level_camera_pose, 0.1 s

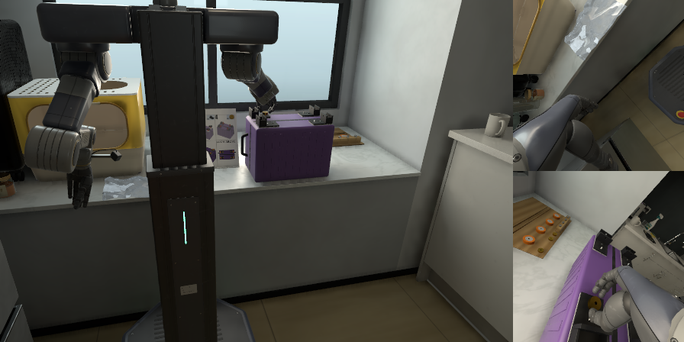R 56 423 1647, 1 100 3, 100 -1 4, 26, tips 13 26 124, 23 67 125, 6 67 125, -11 43 56, -22 41 51. L -549 579 983, -13 86 -49, 28 -44 -85, 96, tips 15 12 123, 21 -106 124, 4 -106 125, -13 -107 122, -28 -104 102. Base. Camera 1392, 1 41 91, 100 -3 0
R514606662501600503600499504026t500500500i500500500m500500500r500500500l500500500 L363645496487586451528456415096t500500500i500500500m500500500r500500500l500500500 B500500500

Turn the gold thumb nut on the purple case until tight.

R514606662499600503591500541028t501499500m500501500r500498504l500499502
